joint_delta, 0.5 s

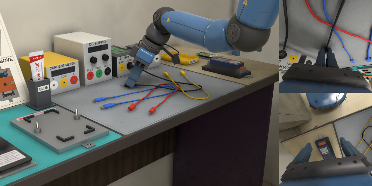R joints -19 9 106 0 -115 19, 453 -86 102, 0 0 -100, 0 100 0, 94. L joints -2 14 80 -21 -75 49, 596 274 19, 33 34 -88, -71 71 0, 11. Torso joints 792. Base. Camera -398 921 400, 78 -53 -33, -56 -83 0

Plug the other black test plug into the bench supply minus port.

L503499564512448457489
